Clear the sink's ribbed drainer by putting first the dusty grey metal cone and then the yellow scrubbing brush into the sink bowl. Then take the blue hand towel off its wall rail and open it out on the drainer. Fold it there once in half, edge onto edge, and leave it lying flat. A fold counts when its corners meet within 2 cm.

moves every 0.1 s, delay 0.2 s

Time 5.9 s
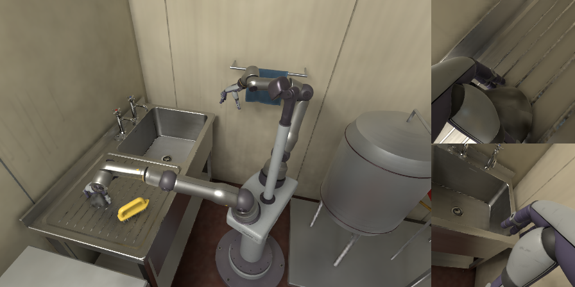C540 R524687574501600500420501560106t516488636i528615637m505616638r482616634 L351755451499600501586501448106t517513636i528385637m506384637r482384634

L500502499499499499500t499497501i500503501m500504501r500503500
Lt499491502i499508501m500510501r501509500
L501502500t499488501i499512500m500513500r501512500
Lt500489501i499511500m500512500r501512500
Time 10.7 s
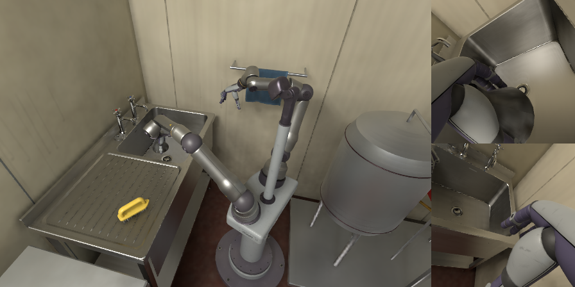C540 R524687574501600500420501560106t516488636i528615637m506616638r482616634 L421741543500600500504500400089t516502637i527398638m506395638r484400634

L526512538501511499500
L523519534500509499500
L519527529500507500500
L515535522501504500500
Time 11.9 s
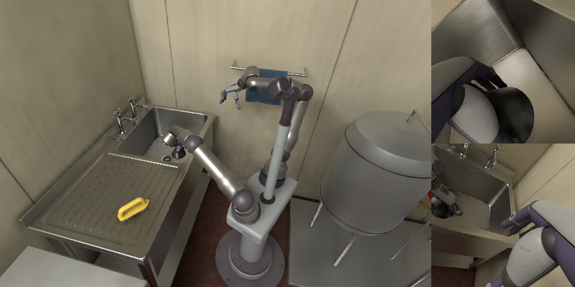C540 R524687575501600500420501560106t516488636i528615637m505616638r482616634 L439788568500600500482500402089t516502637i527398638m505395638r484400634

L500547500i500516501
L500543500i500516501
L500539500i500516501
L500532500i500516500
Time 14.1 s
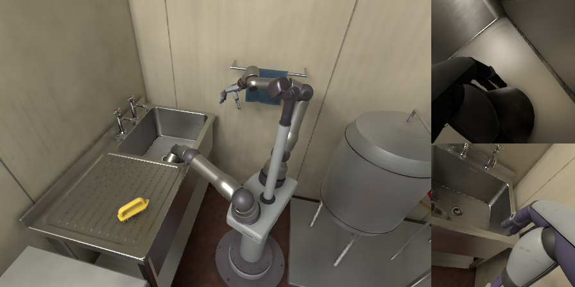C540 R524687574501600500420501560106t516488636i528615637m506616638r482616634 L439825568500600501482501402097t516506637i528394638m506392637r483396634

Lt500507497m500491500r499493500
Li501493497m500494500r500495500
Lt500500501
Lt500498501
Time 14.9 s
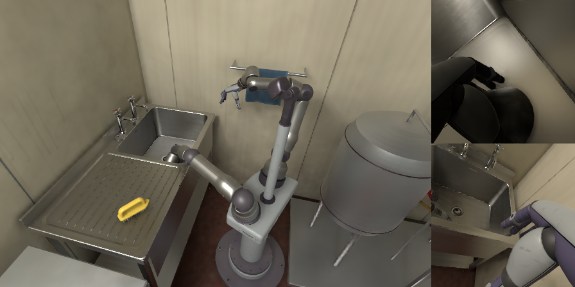C540 R524687574501600500420501560106t516488636i528615637m506616638r482616634 L439825568500600501482501402106t516513635i529384637m506380638r482384634

Lm500503500
Lm500504500
Lm500504500
Lm500505500
Lm500505501
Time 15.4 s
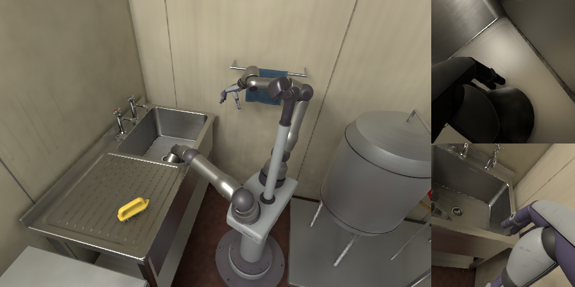C540 R524687574501600500420501560106t516488636i528615637m505616638r482616634 L439825569500600501482501402106t516512635i528385637m506384638r482384634

Lm500505501
hold
hold
Lm500505501
hold
hold
Lm500505501
hold
hold
Lm500505501
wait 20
L501497499
L501490499
L500482500m500501500
L500477500m500497499
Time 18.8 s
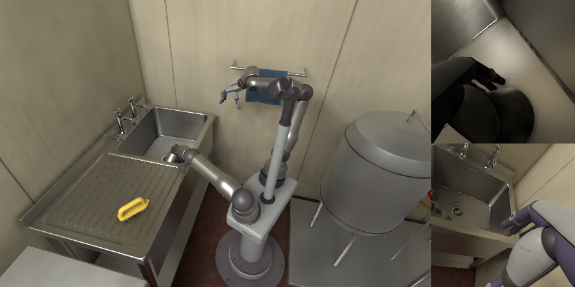C540 R524687574501600500420501560106t516488636i528615637m505616638r482616634 L439823568500600500482500402106t516512635i528385637m506388639r482384634

L500469500m500496499
L500461500
L500456500
L500453500
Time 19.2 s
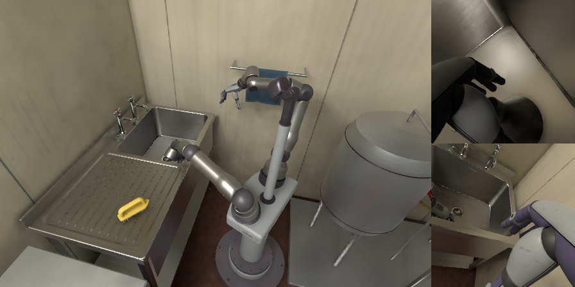C540 R524687574501600500420501560106t516488636i528615637m505616638r482616634 L439810568500600500482500402106t516512635i528385637m506385638r482384634

L500449500
L501448500
L500446500
L500446501
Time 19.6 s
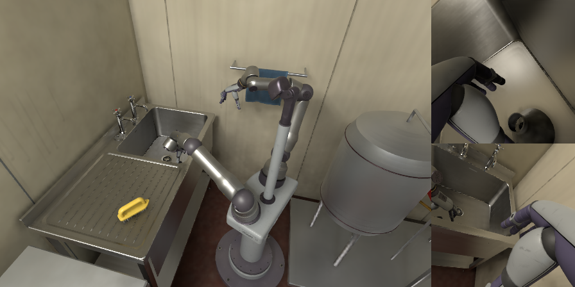C540 R524687574501600500420501560106t516488636i528615637m506616638r482616634 L439788568500600500482500402106t516512635i528385637m505385638r482384634

L499445500
L500447500
L499448498
L499448495t500492501i500502500m500503500r500503500
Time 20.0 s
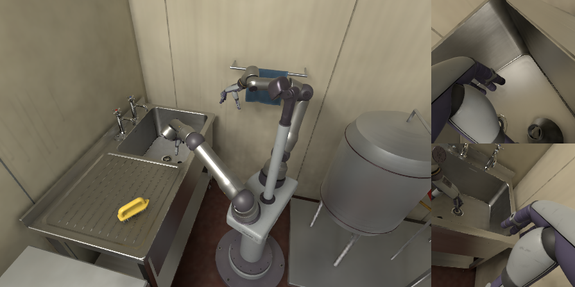C540 R524687574501600500420501560106t516488636i528615637m506616638r482616634 L439764568500600500482500402106t516512635i528385637m506385638r482384634

L498449491t500486501i499508500m500509500r501509500
L496451488t500484501i499513500m500513500r501512500
L494456482500498500500t500486500i499513500m500512500r501512500
L493463475500497500500t500486500i499513500m500512500r501512500
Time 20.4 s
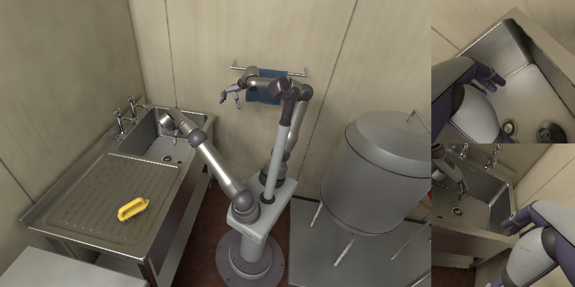C540 R524687574501600500420501560106t516488636i528615637m506616638r482616634 L438742565500600500482500402090t517500637i528393638m505393638r483392634

L491470468501496500500t500486500i499514500m500512500r501512500
L489477462501495500500t500492500i499513500m500512500r501512500
L488484457500494500500t500494500i499506500m500512500r501512500
L487489454500492500500i500505500m500505500r500505500
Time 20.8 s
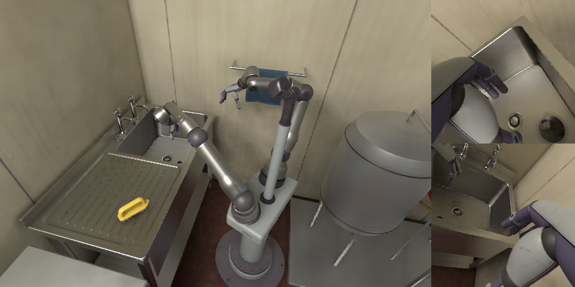C540 R524687574501600500420501560106t516488636i528615637m505616638r482616634 L434728551499600501488501401059t517484637i526410638m505408638r484407634

L486494451501491500500t500502500i500500501m500501500r500505500
L486496449501490500500t500497500i500504500m500501500r500502500
L485498448501490500500t500499500i500502500m500502500
L485498447501490500500t500496500i500503500m500502500
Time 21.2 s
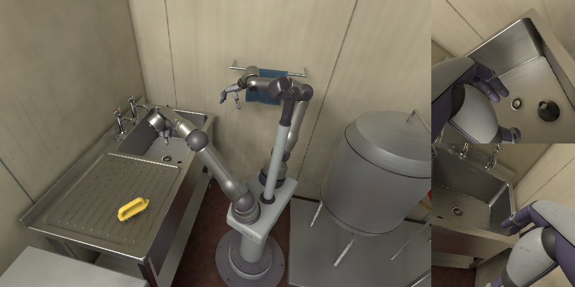C540 R524687574501600500420501560106t516488636i528615637m505616638r482616634 L428725530499600502501502400054t517483637i526414638m506413638r485414634

L485499449500490500500t500491499i500506499m500503499
L485498448500490500500t500501500i500499500m500501500
L485498448500490500500i500499500
L485498448501490500500
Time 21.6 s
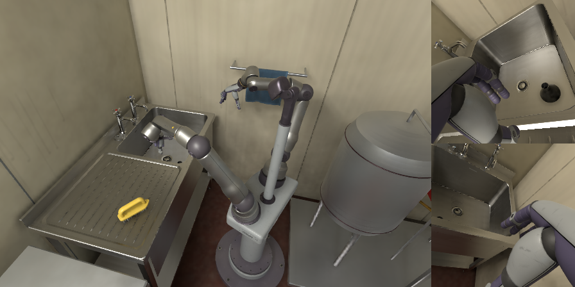C540 R524687574501600500420501560106t516488636i528615637m505616638r482616634 L421724505499600504519504402045t517478636i525417638m505416637r485414634

L486499448501490500500i500499500
L486498447500490501500
L485498448500490501500
L485498449500490500500
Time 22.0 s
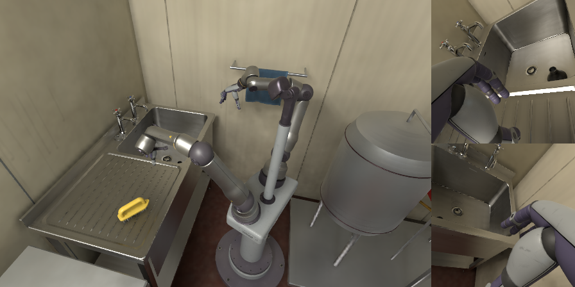C540 R524687574501600500420501560106t516488636i528615637m505616638r482616634 L415724482497600505533506406050t517482637i525416638m506416638r485414634

L485499448500490500500
L486498448501490500500
L485498448501490500500
L485498448500490500500
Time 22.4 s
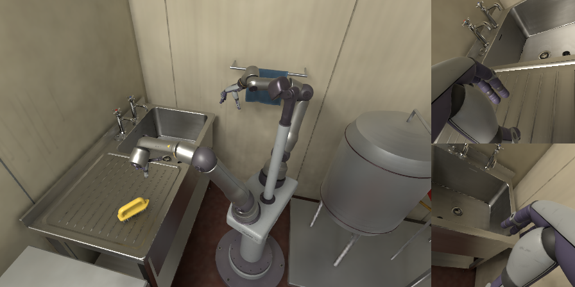C540 R524687574501600500420501560106t516488636i528615637m505616638r482616634 L408723459496600506547507412050t517482637i525416638m506416638r485414634

L486499452500491500500
L487499454500492501500
L489499461500492500500
L491499468500493500500
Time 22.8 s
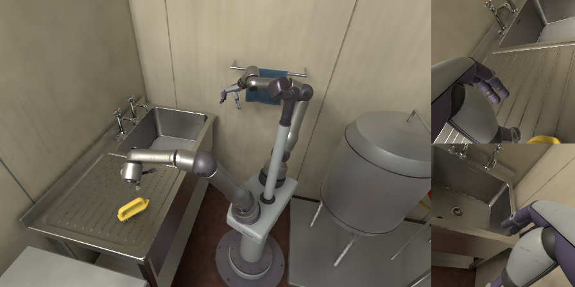C540 R524687574501600500420501560106t516488636i528615637m506616638r482616634 L402722438495600507559508419050t517482637i525416638m506416638r485414634

L493500475500495500500
L495500480500497500500
L497500490500498500500
L499500497
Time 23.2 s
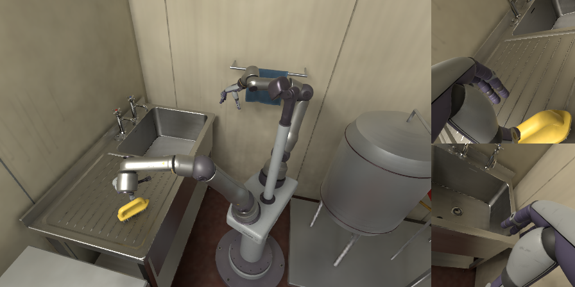C540 R524687574501600500420501560106t516488636i528615637m506616638r482616634 L400722429495600507564509423050t517482637i525416638m506416638r485414634

hold
hold
L500505500499500499500t500497500i500501500m500501500r500501500
L501511500498500498500t500494500i500503500m500502500
L501517501497500498500t500498500i500501500m500501500
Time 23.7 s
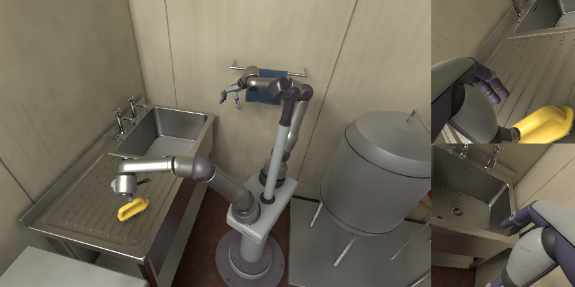C540 R524687574501600500420501560106t516488636i528615637m505616638r482616634 L399722428495600507564509424050t517482637i525416638m505416638r485415634

L501519501497500498500t500501500
L500522501497500497500m500499500
L500523500497500498500
L500520500498500499500
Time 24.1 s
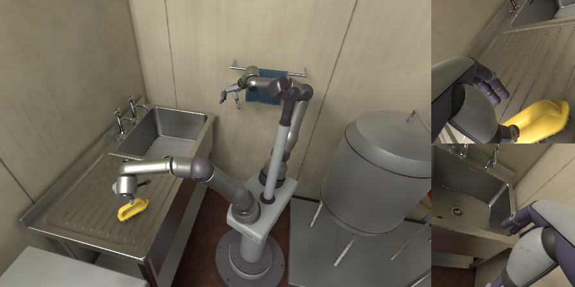C540 R524687574501600500420501560106t516488636i528615637m505616638r482616634 L400731428499600502565502424047t516480637i525417638m506417638r485415634

L500516500
L500512501
L500509500
hold
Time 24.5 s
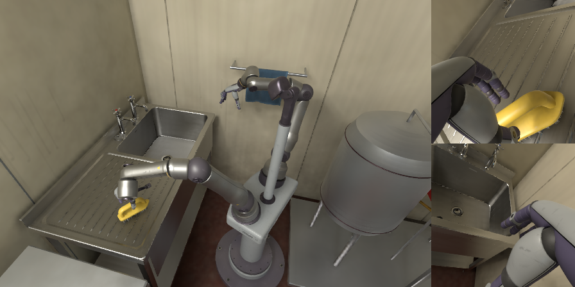C540 R524687574501600500420501560106t516488636i528615637m506616638r482616634 L400738428500600500565500424048t516480637i525417638m505416638r485415634

hold
hold
Lt500495500i500505500m500505500r500505500
hold
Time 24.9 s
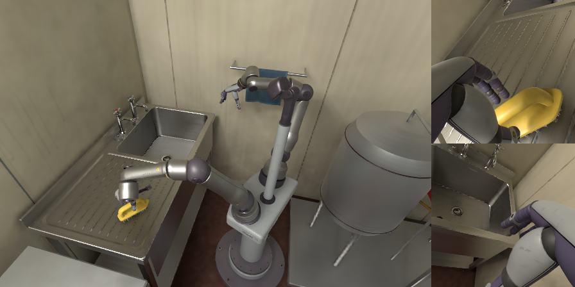C540 R524687574501600500420501560106t516488636i528615637m505616638r482616634 L400739428500600500565500424047t516480637i525417638m505416638r485415634

Lm500505500r500505500
Lt500496500i500505500m500505500r500505500
Li500505500m500505500r500505500
Lt500496500m500505500r500505500
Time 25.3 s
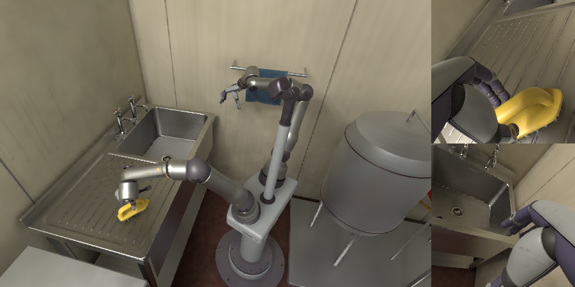C540 R524687574501600500420501560106t516488636i528615637m505616638r482616634 L400739428500600500565500424037t517475637i525422638m506422638r486421634

Lt500496500i500505500m500505500r500505500
Lt500496500i500505500m500505500r500505500
Lt500496500i500505500m500505500r500505500
Lt500496500i500505500m500505500r500505500
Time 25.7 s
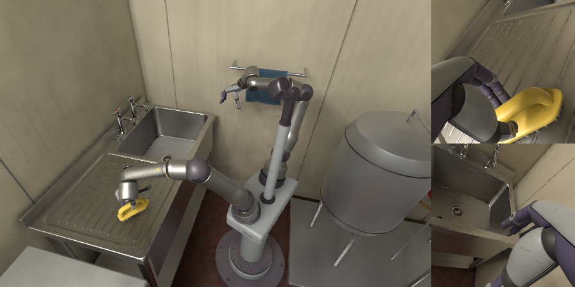C540 R524687574501600500420501560106t516488636i528615637m505616638r482616634 L400739428500600500565500424026t517471637i524428638m506428638r486428634

Lt499500500i500501500m500500499r501506500
Lt501489497i500505498m500502499
Lt502478493i499511496m500505497r500503499
Lt503470489i499515494m500508497r500505498
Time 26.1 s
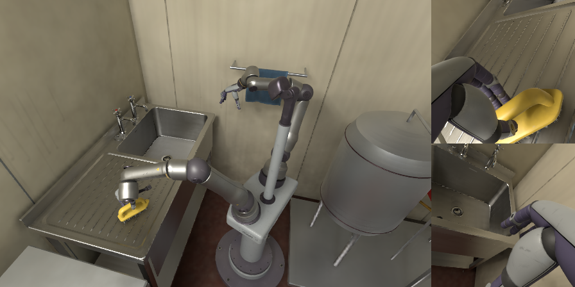C540 R524687574501600500420501560106t516488636i528615637m506616638r482616634 L400739428500600500565500424023t517470637i524431638m505431637r487433634

Lt502472490
Li499517494m500508497
hold
hold
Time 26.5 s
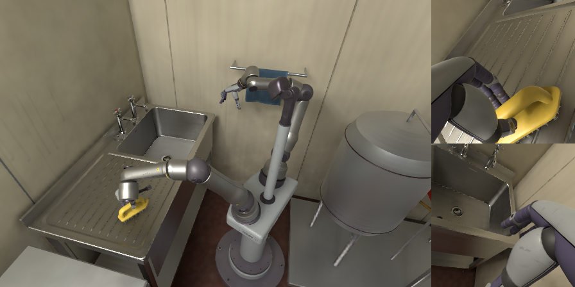C540 R524687574501600500420501560106t516488636i528615637m505616638r482616634 L400739428500600500565500424020t518468636i524431638m505432637r487433634

L500495500t501473490
L500490500
L500484500
L500480500
L500479500
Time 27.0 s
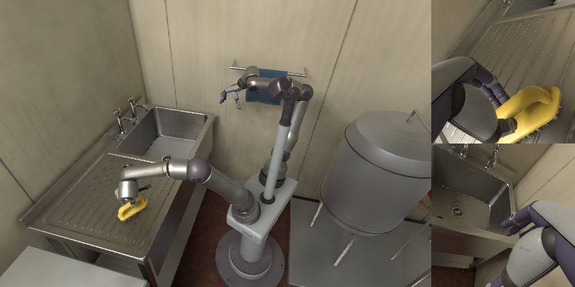C540 R524687574501600500420501560106t516488636i528615637m505616638r482616634 L400735428500600500565500424020t518468636i524431638m505432637r487433634

L500480500
L500484500
L500487500
L500493500
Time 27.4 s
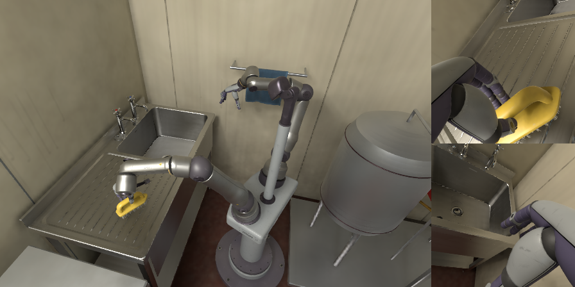C540 R524687574501600500420501560106t516488636i528615637m505616638r482616634 L400727428500600500565500424020t518468636i524431638m506432637r487433634

hold
hold
L500500509
L501500518500499500500t500473490
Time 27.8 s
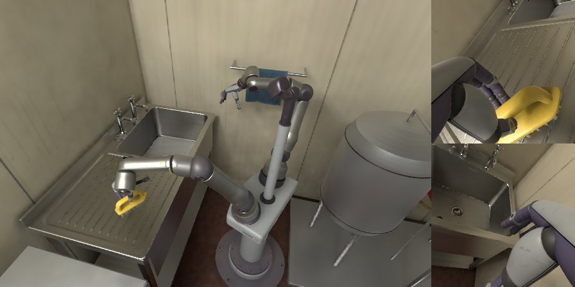C540 R524687574501600500420501560106t516488636i528615637m506616638r482616634 L400725428500600500565500424020t518468636i524431638m505432637r487433634

L501499525
L501499530
L502499539500499500500
L503499546
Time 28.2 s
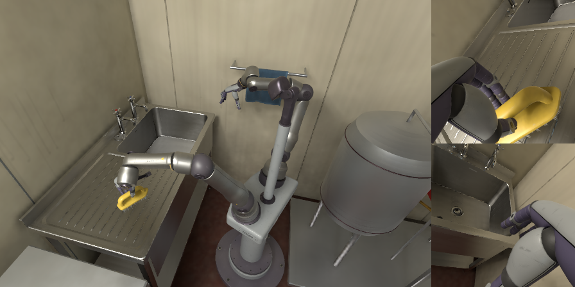C540 R524687574501600500420501560106t516488636i528615637m506616638r482616634 L400725438500600500565500424020t518468636i524431638m505432637r487433634

L503499551500499500500
L503500553501498500500
L503499555
L503499554501499501500
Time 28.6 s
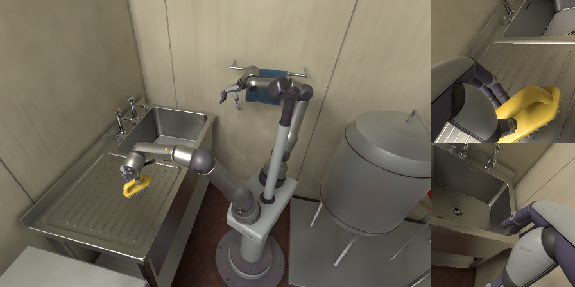C540 R524687574501600500420501560106t516488636i528615637m506616638r482616634 L402725459500600500567500426020t518468636i524431638m506432637r487433634

L503499554500499501500
L503500554500498500500
L503500555
L503499555501499500500
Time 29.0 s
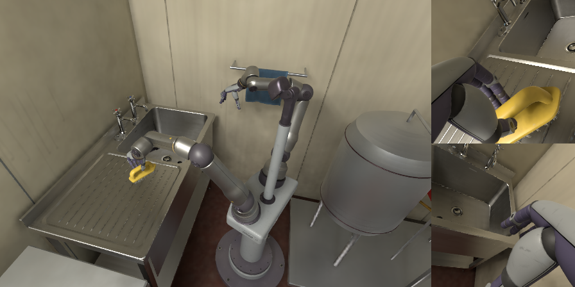C540 R524687574501600500420501560106t516488636i528615637m506616638r482616634 L403725486500600499569499428020t518468636i524431638m506432637r487433634

L503499554501498500500t499473490
L503499553
L502500553
L503500554501499501500
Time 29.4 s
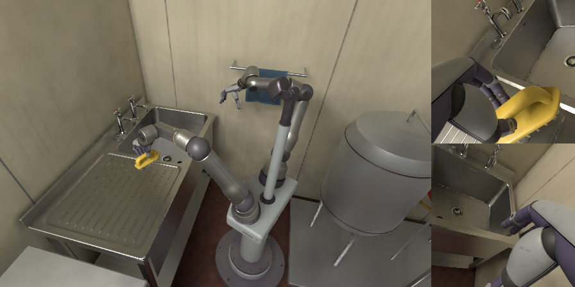C540 R524687574501600500420501560106t516488636i528615637m506616638r482616634 L404725506500600500570500429020t517468636i524431638m505432637r487433634

L503500554501498501500
L503499553500498500500
L502502552500498500500
L501504550
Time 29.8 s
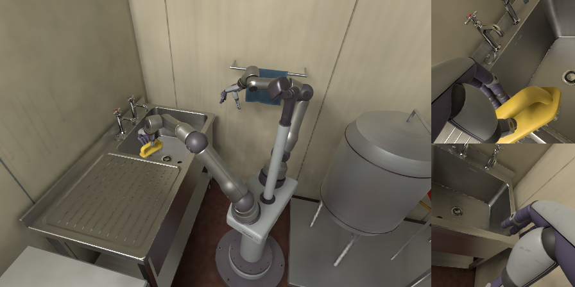C540 R524687574501600500420501560106t516488636i528615637m506616638r482616634 L405725530500600500572500431020t517468636i524431638m505432637r487433634

L500510548
L498516544500499500500
L496523538
L494530534
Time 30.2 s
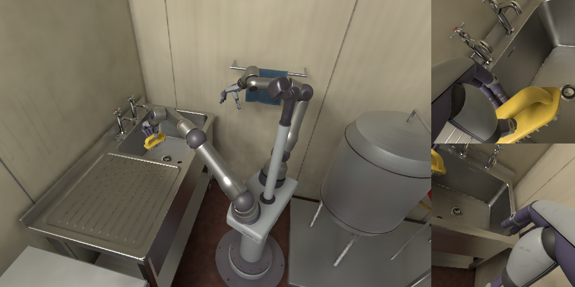C540 R524687574501600500420501560106t516488636i528615637m506616638r482616634 L405729551500600500573500432020t517468636i524431638m505432637r487433634

L493538528
L492544522
L491548516
L492549513
